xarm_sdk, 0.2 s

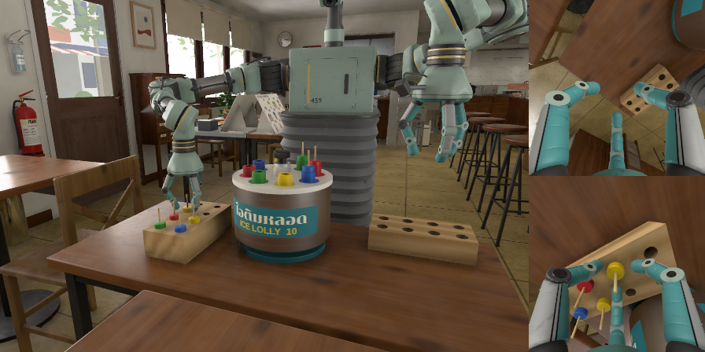R 456 -347 811, 0 0 -100, -43 90 0, 46, tips 0 -31 146, 27 16 146, -27 16 146. L 580 239 1008, 0 0 -100, -39 -92 0, 56, tips 0 36 147, 31 -18 147, -31 -18 147. Base. Camera 1276 107 1129, -93 -26 -25, -27 96 -1
right.set_servo_cartesian([455.9, -347.2, 811.2, 180.0, -0.1, -154.8])
right.set_gripper_position(275)
right.move_thumb(0.0, -30.9, 146.3)
right.move_index(26.9, 15.9, 146.3)
right.move_middle(-26.6, 15.7, 146.2)
left.set_servo_cartesian([579.7, 239.4, 1008.2, 179.9, 0.1, -23.0])
left.set_gripper_position(336)
left.move_thumb(0.0, 36.2, 146.6)
left.move_index(31.5, -18.0, 146.6)
left.move_middle(-31.1, -17.8, 146.7)
base.move(0.0, 0.0, 0.0)

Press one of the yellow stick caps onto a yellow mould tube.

right.set_servo_cartesian([456.1, -347.6, 802.1, 180.0, 0.1, -154.8])
right.set_gripper_position(230)
right.move_thumb(0.0, -28.1, 145.8)
right.move_index(23.5, 14.0, 145.8)
right.move_middle(-23.3, 13.7, 145.7)
left.set_servo_cartesian([579.5, 239.3, 1008.4, 179.9, 0.1, -23.0])
left.move_thumb(0.0, 36.0, 146.9)
left.move_index(31.1, -17.6, 146.6)
left.move_middle(-30.6, -17.9, 146.7)
base.move(-0.1, -0.1, 0.0)
